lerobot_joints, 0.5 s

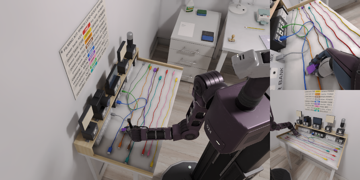R joints 2 -5 25 81 -41 -70 172, 359 -377 801, 58 -53 -62, -81 -27 -52, 0, tips 0 31 103, 23 45 106, 5 38 52, -9 36 47, -18 32 45. Torso joints 823. Base. Camera 555 289 2048, -22 -58 -78, -93 36 0
{"j1.pos": 1.6, "j2.pos": -5.2, "j3.pos": 24.7, "j4.pos": 81.3, "j5.pos": -41.3, "j6.pos": -69.8, "j7.pos": 172.3, "grip.pos": 0, "thumb_x.pos": 0.5, "thumb_y.pos": 30.8, "thumb_z.pos": 102.9, "index_x.pos": 23.4, "index_y.pos": 44.6, "index_z.pos": 106.0, "middle_x.pos": 5.5, "middle_y.pos": 37.8, "middle_z.pos": 52.4, "ring_x.pos": -8.9, "ring_y.pos": 35.9, "ring_z.pos": 46.9, "little_x.pos": -17.7, "little_y.pos": 32.4, "little_z.pos": 44.8, "t1.pos": 823.2, "forward.pos": 0.0, "left.pos": 0.0, "turn_left.pos": 0.0}

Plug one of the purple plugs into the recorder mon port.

{"j1.pos": 3.4, "j2.pos": -6.9, "j3.pos": 28.0, "j4.pos": 78.9, "j5.pos": -43.7, "j6.pos": -67.4, "j7.pos": 172.5, "grip.pos": 0, "thumb_x.pos": 12.3, "thumb_y.pos": 42.1, "thumb_z.pos": 100.8, "index_x.pos": 16.2, "index_y.pos": 30.6, "index_z.pos": 99.7, "middle_x.pos": 5.5, "middle_y.pos": 37.3, "middle_z.pos": 54.9, "ring_x.pos": -9.0, "ring_y.pos": 35.5, "ring_z.pos": 48.6, "little_x.pos": -17.4, "little_y.pos": 32.3, "little_z.pos": 46.8, "t1.pos": 822.6, "forward.pos": 0.1, "left.pos": 0.0, "turn_left.pos": 0.0}
